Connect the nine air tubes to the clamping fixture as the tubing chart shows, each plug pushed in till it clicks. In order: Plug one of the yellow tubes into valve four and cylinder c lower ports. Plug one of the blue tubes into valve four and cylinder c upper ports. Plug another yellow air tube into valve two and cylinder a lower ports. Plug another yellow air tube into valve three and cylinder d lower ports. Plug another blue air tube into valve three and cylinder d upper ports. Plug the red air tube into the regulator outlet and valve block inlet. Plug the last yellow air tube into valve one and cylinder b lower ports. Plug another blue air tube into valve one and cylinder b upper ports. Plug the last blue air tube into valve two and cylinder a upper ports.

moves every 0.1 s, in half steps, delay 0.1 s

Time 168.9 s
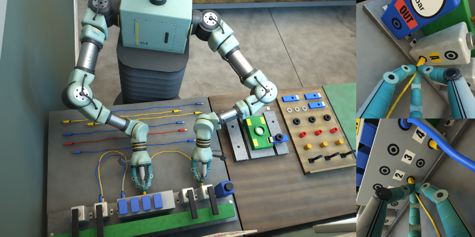C563 R496771301514529405496596529001t500490646i506502648m492502648e433713374 L557770310502561420502420439001t500513644i506497649m493498649e615713387

hold
hold
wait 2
R500498504
R500498506 Lt500489494
hold
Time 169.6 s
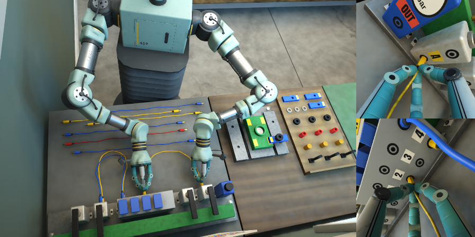C563 R496771302514529405496596529002t500489646i507502649m492502648e433714375 L557770310502561421502420439001t500514645i504497648m494499649e615713387

Ri487495493 Lt500493497i483510488m520508487
Rt500505498m514495493 Lt500497499i489507493m515505492
Rt500506498i485494492m515495492
Rt500507497i484493491m516494491
Ri483493490m517493490 Lt500496498i486508491m517506490
Rt500508496i482492489m518493489 Lt500507500i503498500m497498500
Rt500509495i481491488m519492488 Lt500506499i504498500m496498500
Rt500510495i480491487m520491487 Lt500506499
Rt500511494i479490486m522491486 Lt500506499i504497500m496497500
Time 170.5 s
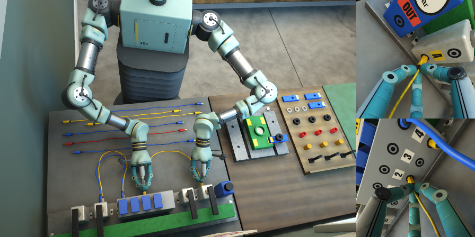C563 R496771302514529405496596529001t500489646i506502649m492501649e433714375 L557771311502561421502421439008t500520644i506496648m491499649e615713387

Ri478490485m523490486 Lt500510501i504497500m496496500
Rt500512493i477489484m524490484 Lt500513503i504498500m497496500
Rt500513493i476488483m524489484 Lt500515503i504498500m497496500
Rt500514493m525489483 Lt500514502i504498500m497496500
Lt500512501i504498500m496497500
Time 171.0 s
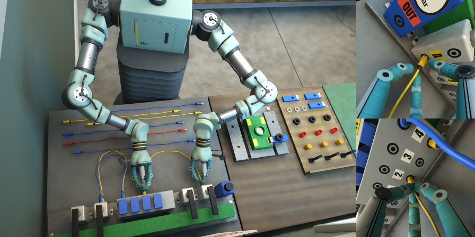C563 R496771302514529405496596529001t500489646i506501649m492501649e433714375 L557771311502562421502421439026t500536646i511493648m487494649e615713387

Lt500509500i504498500m497497500
Ri475488482 Lt500505500i502499499m498498499
Lm500499499
Li500500499m501500498
Lt500502500
Lm501501499
Rt500495499i503504500m497505500
Lt500502499
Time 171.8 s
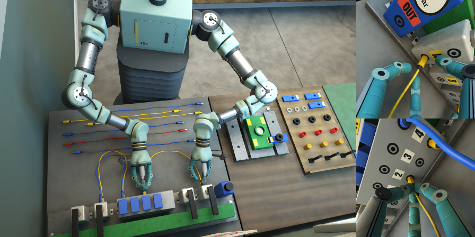C563 R496771302514529405496596529001t500490646i506502649m492501649e433714375 L557771311502561421502421439038t500547647i515491647m485491647e615713387

Rt500495499
Rt500494499i504503500m497504500
Rt500492501i504503500m496503500 Lt500501500
Rt500490502i504503500m496502500 Lt500500501
Rt500489502i504503500m496502500 Lt500499501
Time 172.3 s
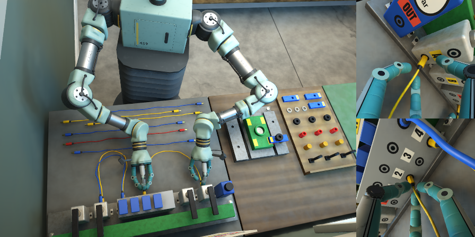C563 R496771302514529405496596529015t500480645i511506648m488507648e432714375 L557771311502561421502421439038t500548646i515491647m485492647e615713387

Rt500489501i504502499m497502499 Lt500497502
Rt500490501i504502500m498501499 Lt500497502
Rt500489501i502501499m500500499
Rt500489500i500500499m500500499
Rt500490500 Lt500502499
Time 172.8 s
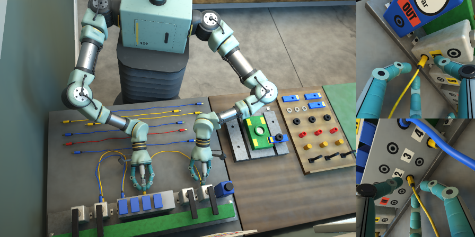C563 R496771302514529405496596529032t500464647i515509648m485509647e432714375 L557771311502561421502421439036t500544648i515491647m485492647e615713387

Rt500491499 Lt500505497
Lt500504498
Rt500497500
hold
Lt500500501
R497496501 Lt500499501
Lt500498502
hold
